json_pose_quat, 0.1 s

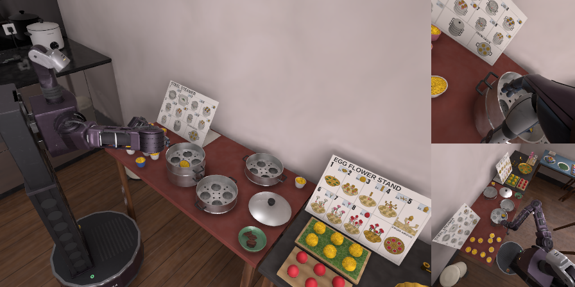R 416 -119 180, 1 -1 -100, 100 3 1, 78, tips 13 -6 104, 20 85 105, 6 84 105, -9 34 55, -18 34 49. Base. Camera 20 -1142 1044, 47 64 -61, 83 -56 4
{"arm": {"position": [0.416, -0.119, 0.180], "rotation": [0.005, 0.696, 0.718, 0.000], "gripper": 0.078, "thumb": [0.013, -0.006, 0.104], "index": [0.020, 0.085, 0.105], "middle": [0.006, 0.084, 0.105], "ring": [-0.009, 0.034, 0.055], "little": [-0.018, 0.034, 0.049]}, "base": [0.000, 0.000, 0.000]}

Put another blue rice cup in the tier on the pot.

{"arm": {"position": [0.389, -0.074, 0.166], "rotation": [0.000, 0.637, 0.771, -0.001], "thumb": [0.013, -0.007, 0.104], "middle": [0.005, 0.085, 0.106], "ring": [-0.009, 0.033, 0.055]}}
